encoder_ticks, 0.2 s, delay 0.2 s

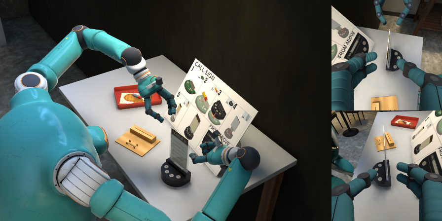R joints 44 46 2 94 -72 100 -145, 449 -197 188, -9 85 -53, 99 10 0, 35, tips 0 -26 145, 12 25 146, -12 26 147. L joints 98 59 -64 120 -86 53 -84, 420 -32 254, 21 -65 -73, -97 -21 -9, 35, tips 0 27 145, 12 -25 146, -12 -25 146. Torso joints 472. Base. Camera -204 -968 1134, 44 66 -61, 84 -54 2
2552,2574,2068,3120,1233,3189,400,35,0,-26,145,12,25,146,-12,26,147,3167,2724,1320,3410,1071,2656,1090,35,0,27,145,12,-25,146,-12,-25,146,472,0,0,2048

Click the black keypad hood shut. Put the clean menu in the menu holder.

2566,2616,2068,3084,1271,3202,381,35,0,-27,145,12,25,146,-12,26,147,3174,2764,1347,3422,1124,2675,1064,35,0,27,145,12,-25,146,-12,-26,146,472,0,0,2048
